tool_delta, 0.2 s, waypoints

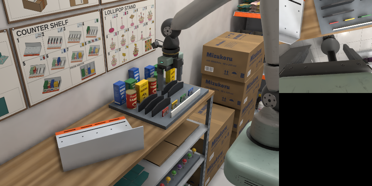R 113 463 996, 1 100 0, 69 -1 72, 110. Base. Camera 688, -1 45 89, 100 3 0

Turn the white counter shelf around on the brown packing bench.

R504449513501501502500 B500500500
